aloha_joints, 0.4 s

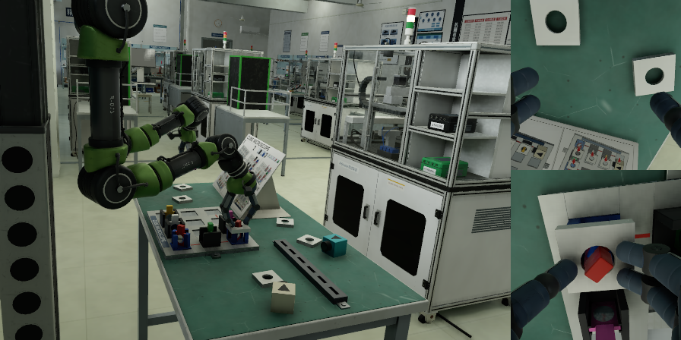R joints -24 -7 113 -17 -69 -154, 450 -88 71, -1 0 -100, -100 1 1, 29, tips 0 -23 145, 12 23 146, -12 23 146. L joints 20 -1 116 -40 -103 -113, 405 412 128, 0 0 -100, -17 98 0, 85, tips 0 51 146, 12 -51 146, -12 -51 147. Torso joints 685. Base. Camera 16 -1213 530, 38 89 -24, 93 -37 7
[0.345, -0.018, 2.020, -0.706, -1.793, -1.977, 0.67, 0.000, 0.051, 0.146, 0.012, -0.051, 0.146, -0.012, -0.051, 0.147, -0.418, -0.130, 1.966, -0.289, -1.209, -2.695, 0.23, 0.000, -0.023, 0.145, 0.012, 0.023, 0.146, -0.012, 0.023, 0.146, 0.685, 0.000, 0.000, 0.000]

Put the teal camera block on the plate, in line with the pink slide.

[0.345, -0.019, 2.023, -0.706, -1.793, -1.979, 0.67, 0.000, 0.051, 0.146, 0.012, -0.050, 0.147, -0.012, -0.050, 0.147, -0.418, -0.125, 2.005, -0.282, -1.257, -2.710, 0.24, 0.000, -0.024, 0.146, 0.012, 0.023, 0.147, -0.012, 0.023, 0.147, 0.686, 0.000, 0.000, 0.000]
